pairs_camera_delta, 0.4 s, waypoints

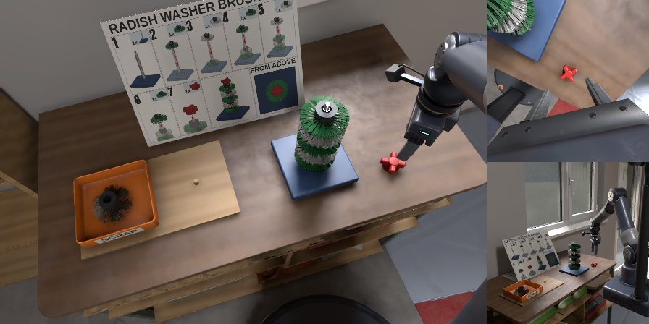R 338 -46 675, 6 46 88, 44 -81 39, 70. Base. Camera 718, -6 -46 -88

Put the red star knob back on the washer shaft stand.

position x=+9 y=+47 z=+91 rotation rx=-0.9 ry=-4.9 rz=-9.5 | base forward=+0 left=+0 turn_left=+0.0
